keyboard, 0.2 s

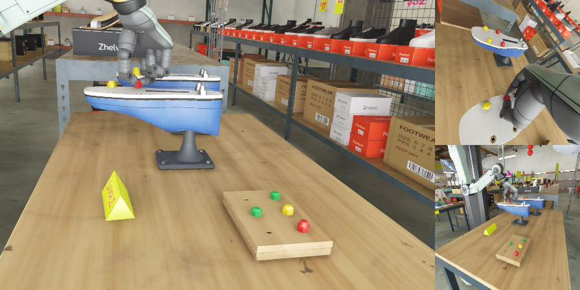R -159 136 848, -9 99 -12, 55 15 82, 3, tips 22 40 128, 24 72 131, 8 53 89, -13 49 79. Base. Camera 297, 2 29 96, 100 -6 0

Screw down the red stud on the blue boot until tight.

> s1 e17 x3 thumb 0 7 -3 index 1 -6 -2 middle 0 -1 -4 ring 0 0 -3
